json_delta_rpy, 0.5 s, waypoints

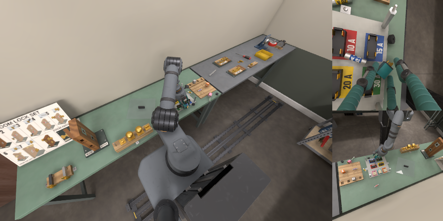R 428 -377 36, -28 -32 -90, -59 -69 43, 45. Base. Camera -1 128 878, 47 -32 -82, -56 -83 0

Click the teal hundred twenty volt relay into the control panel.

{"arm": {"position": {"x": -2.1, "y": -3.5, "z": -7.9}, "rotation": {"roll": -0.3, "pitch": -0.4, "yaw": -0.1}, "grip": 0.04}}
